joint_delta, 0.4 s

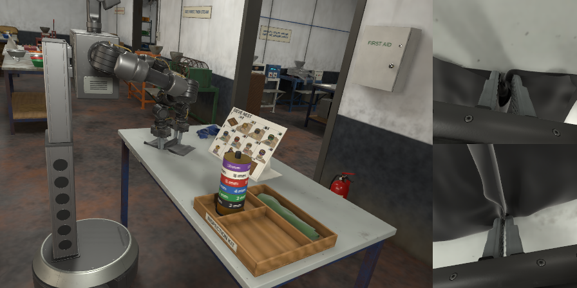R joints 73 1 -113 98 -66 -25 154, 393 -8 21, 9 6 -99, 53 -85 0, 5. L joints 80 3 -121 70 -56 7 12, 519 71 16, -10 -5 -99, 53 -85 -1, 20. Torso joints 824. Base. Camera -119 -1567 654, 46 82 -34, 89 -45 12

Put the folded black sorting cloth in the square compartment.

R500500500500500500500501 L500500500499500501499494 B500500500
